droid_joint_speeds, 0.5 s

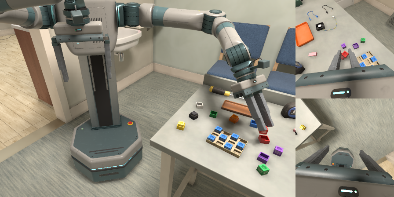R joints 104 11 -86 85 -77 97 -104, 602 29 227, 0 0 -100, 0 -100 0, 128. L joints 88 64 -97 81 59 -50 50, 781 606 79, 63 22 -75, 34 -94 0, 30. Torso joints 640. Camera 1201 121 498, -83 15 -53, 18 98 0

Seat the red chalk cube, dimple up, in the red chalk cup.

[0.00, 0.00, 0.00, 0.00, 0.00, 0.00, 0.00, 0.00, -0.04, -0.01, 0.00, -0.05, -0.03, 0.02, 0.04, 0.80, 0.000]
